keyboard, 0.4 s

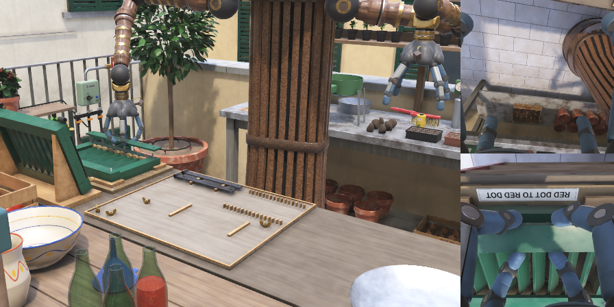R -452 624 2109, 0 100 0, 16 0 -99, 61, tips 0 -40 178, 40 -1 178, -2 40 178, -41 2 178. L 591 324 1584, 0 100 0, -95 0 -31, 195, tips 0 110 179, 110 0 179, 0 -110 179, -110 0 179. Base. Camera 728, 0 31 95, 100 -1 0

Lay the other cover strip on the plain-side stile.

R> a1 f5 w1 x15
